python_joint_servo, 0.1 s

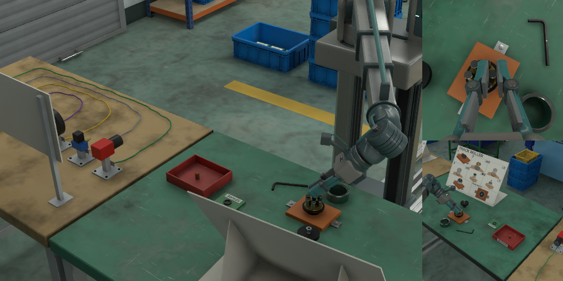R joints -33 87 164 168 -45 -91 -86, 794 288 69, 35 -61 -71, -87 -49 0, 10. Torso joints 627. Base. Camera 1977 998 1077, -63 -56 -53, -64 76 -4
arm.servo_j([-0.572, 1.525, 0.164, 0.168, -0.781, -1.580, -1.500])
arm.gripper.move(0.010)
torso.move(0.627)
base.move(0.000, 0.000, 0.000)

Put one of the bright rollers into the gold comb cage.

arm.servo_j([-0.572, 1.521, 0.164, 0.168, -0.781, -1.577, -1.497])
arm.gripper.move(0.000)
